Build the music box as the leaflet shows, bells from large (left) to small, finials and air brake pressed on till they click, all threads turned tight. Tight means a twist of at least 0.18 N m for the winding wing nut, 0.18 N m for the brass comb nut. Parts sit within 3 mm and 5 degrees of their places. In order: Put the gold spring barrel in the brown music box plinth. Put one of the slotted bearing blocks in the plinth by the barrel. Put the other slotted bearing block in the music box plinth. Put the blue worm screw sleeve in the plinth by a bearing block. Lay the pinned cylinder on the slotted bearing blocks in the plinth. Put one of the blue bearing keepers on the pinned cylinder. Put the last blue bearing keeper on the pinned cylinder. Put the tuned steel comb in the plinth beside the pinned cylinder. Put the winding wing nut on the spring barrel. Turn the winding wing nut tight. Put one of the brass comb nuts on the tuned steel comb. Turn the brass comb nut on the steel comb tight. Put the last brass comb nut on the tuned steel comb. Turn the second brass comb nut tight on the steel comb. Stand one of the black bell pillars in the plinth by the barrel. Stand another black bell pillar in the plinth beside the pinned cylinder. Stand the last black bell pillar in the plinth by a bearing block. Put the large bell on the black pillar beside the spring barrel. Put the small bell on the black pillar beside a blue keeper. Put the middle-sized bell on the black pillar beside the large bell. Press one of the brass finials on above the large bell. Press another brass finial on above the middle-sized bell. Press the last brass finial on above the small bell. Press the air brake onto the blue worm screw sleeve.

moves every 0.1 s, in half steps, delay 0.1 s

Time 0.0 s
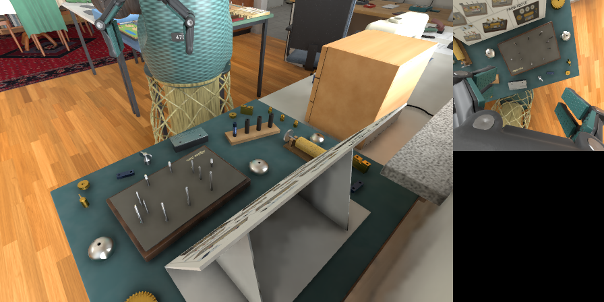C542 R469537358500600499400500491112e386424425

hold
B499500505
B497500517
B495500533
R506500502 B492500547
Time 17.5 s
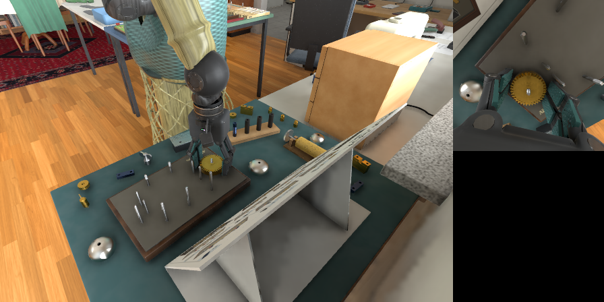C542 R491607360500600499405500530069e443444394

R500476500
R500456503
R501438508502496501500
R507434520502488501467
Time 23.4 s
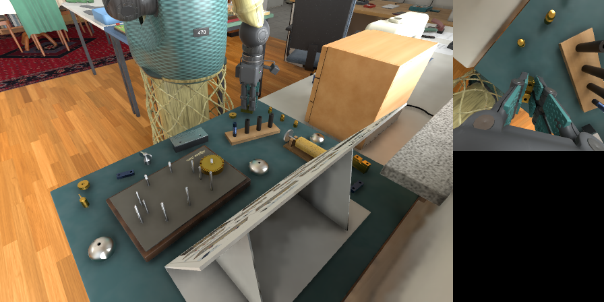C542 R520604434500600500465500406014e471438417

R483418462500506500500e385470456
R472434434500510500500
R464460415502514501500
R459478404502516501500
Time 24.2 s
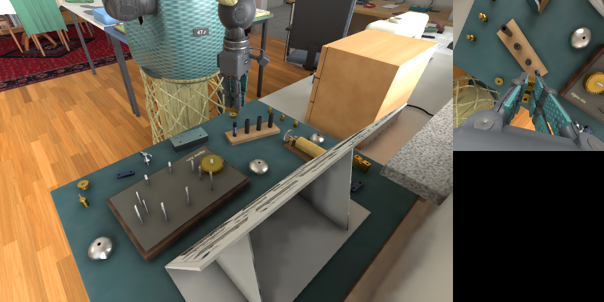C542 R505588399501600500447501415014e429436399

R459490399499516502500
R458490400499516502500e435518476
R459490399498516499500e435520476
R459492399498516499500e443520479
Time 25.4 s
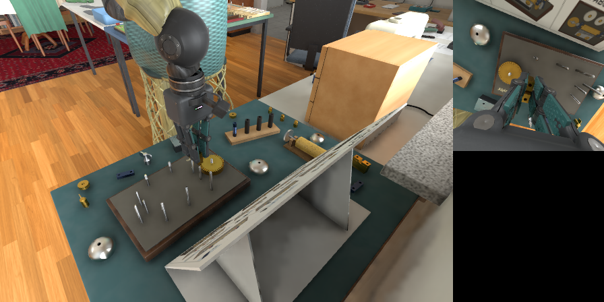C542 R483589350500600499427500432014e403448386

R502506501
hold
hold
R500498500
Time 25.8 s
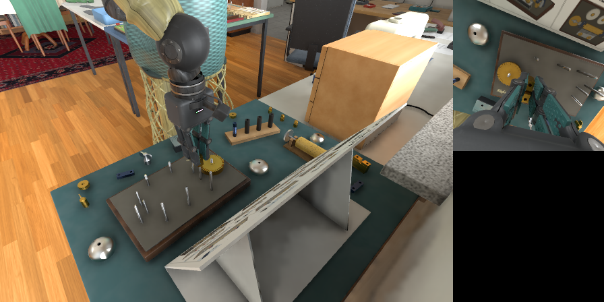C542 R484590350500600499427500432014e404448386

hold
hold
R502500501500502500500
R502502501
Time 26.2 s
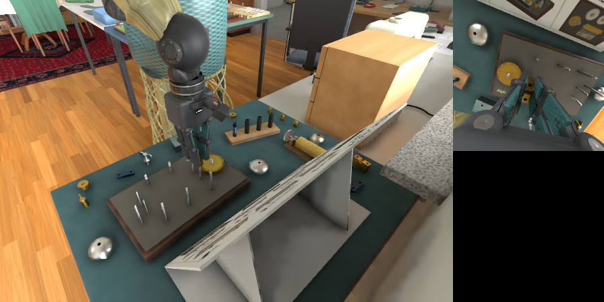C542 R484590350501600499426500432014e404448386

R502504501
R502508501
R500510500
R500510500
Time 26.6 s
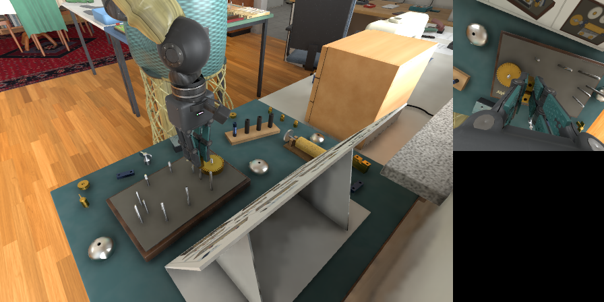C542 R484592350500600500426500432014e405449385

R501510498
R501514498
R501512498
R503510500
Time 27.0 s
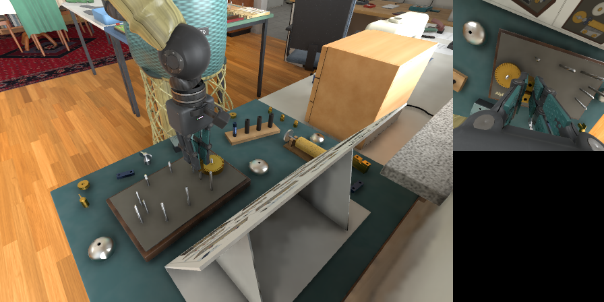C542 R483595350500600500426500433014e406450384

R503508500
R501508498e498510493
R501510498e496510492
R501510498e502506494
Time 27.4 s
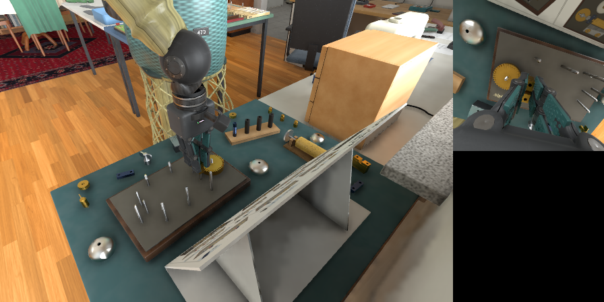C542 R483597350500600500426500432014e407452383

R503510500e505504496
R503510500e507504498
R501510498e505504496
R501510498e502504497
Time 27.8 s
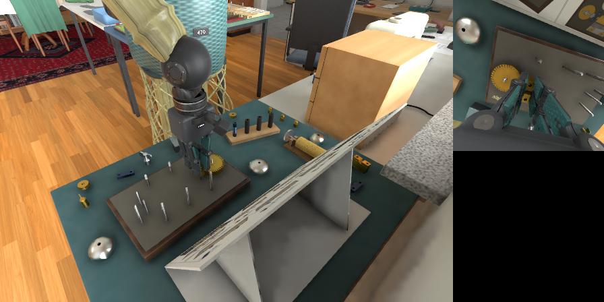C542 R484599350500600500426500432014e408453382

R501512498e505504496
R503510500e507504498
R503510500e505504496
R501510498e505504496
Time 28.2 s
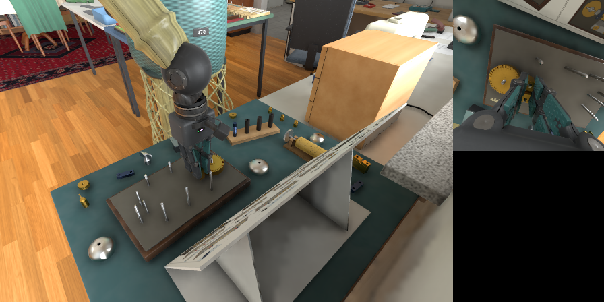C542 R484601351500600500426500432014e409454381

R501510498e505504496
R501510498e505504496
Re504502498
R500500500
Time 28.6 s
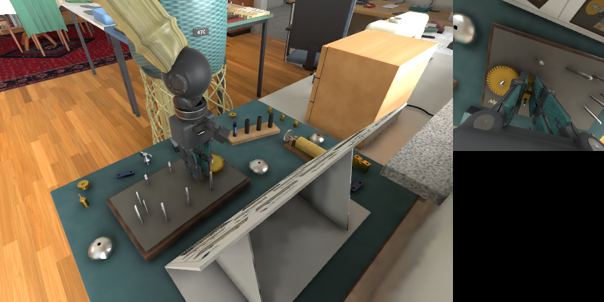C542 R484602351500600500426500433014e410454380

hold
hold
hold
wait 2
R503500500500500500510
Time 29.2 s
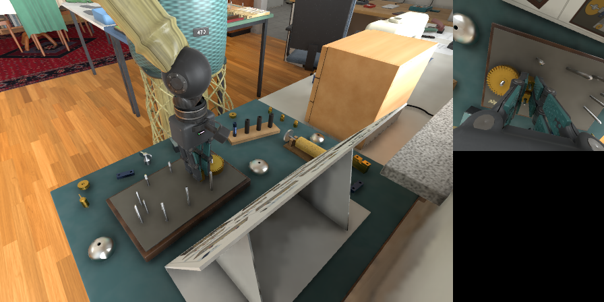C542 R484602351500600500426500432014e410454381

R503500500500500500508
hold
hold
R499490502
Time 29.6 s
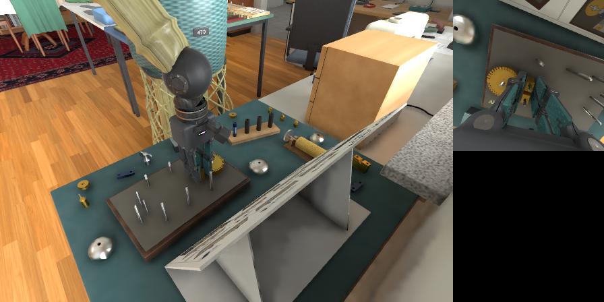C542 R484602350500600500426500432022e410454380

R500472500
R506450502500500500514
R521426506
R543422513500502500500e496472525
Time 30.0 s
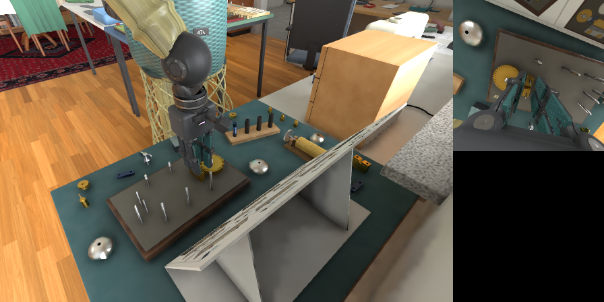C542 R485592351501600500426500433035e407449385

R572442517500504500500
R593470523
R604488526500504500500e583498503
R605496527500504500500e586506499
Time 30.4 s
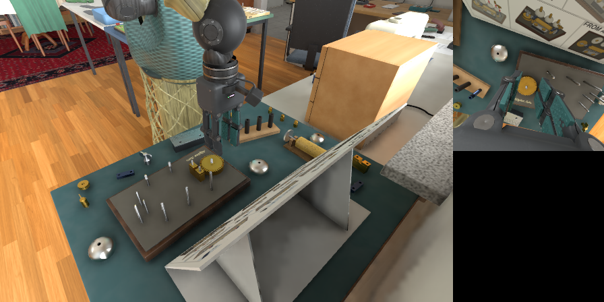C542 R507584356500600499424500435036e419446387

R602500527501504498500e586510502
R605502527501504498500e585512504
R605500527500506500500e584514505
R604500525
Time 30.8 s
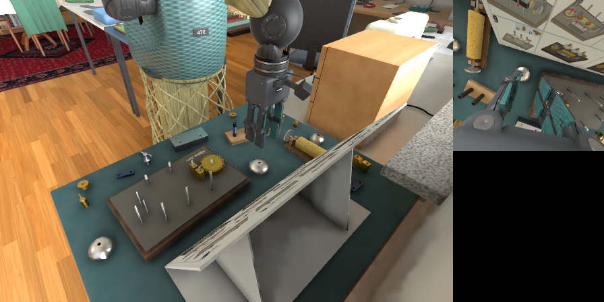C542 R527583361500600500422500437036e439449388

R602500527500504497500
R602500527500504497500e580520513
R604500525500504500500e578524513
R605500524500504500500e579528515
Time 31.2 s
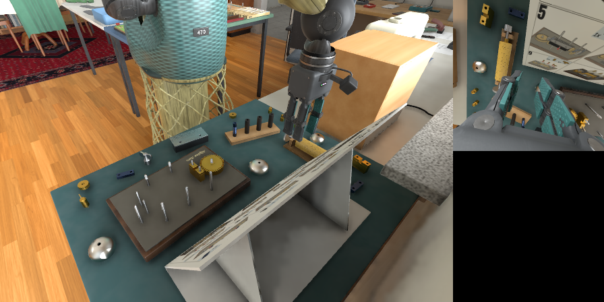C542 R553584367500600500420500440036e457453391

R602502524498506499500e577528518
R603500523
R604500516501504498500
R603502503501506498500
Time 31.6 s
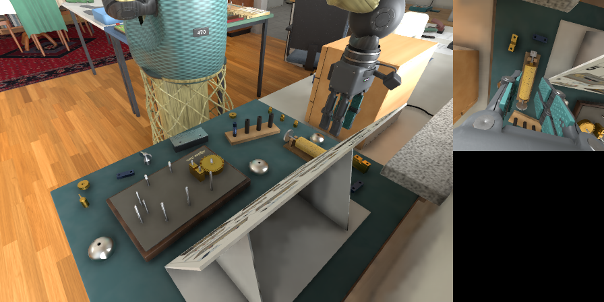C542 R573583371500600500418500443036e475461395

R596510482
R577532471498504499500
R548566473e544570488
R522580481e528562483
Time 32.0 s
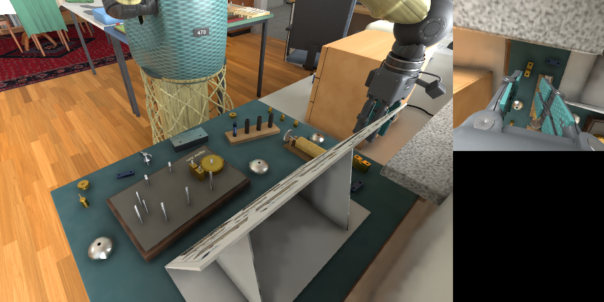C542 R590591366500600500416500445036e489475395

R504568491
R500546497
R499526502
R498516499
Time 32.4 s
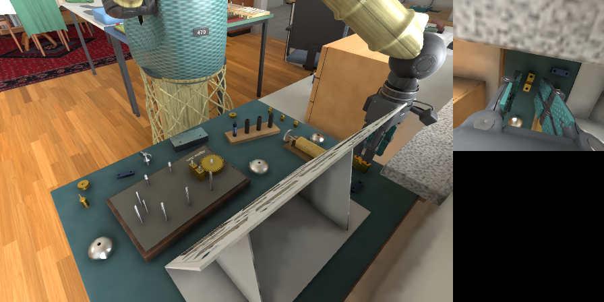C542 R591602365500600500416500445036e492482394

R498508499
R497504500
hold
R500500500
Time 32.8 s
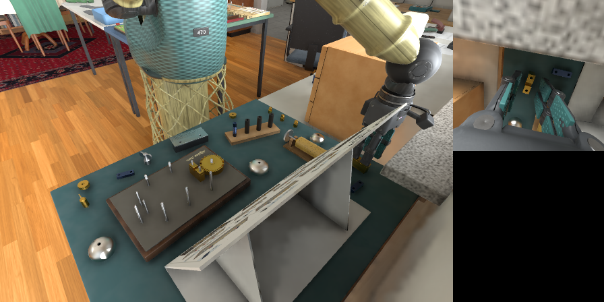C542 R591603365500600500416500445036e492483394

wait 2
R499500502
R498504503500502500500
R496508505500504500500
R495508506500504500500
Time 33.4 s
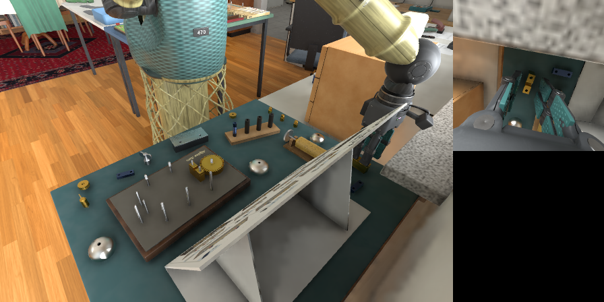C542 R591604366500600500416500446036e492483394

R495508506
R496508505500502500500
R498510503
R499512502
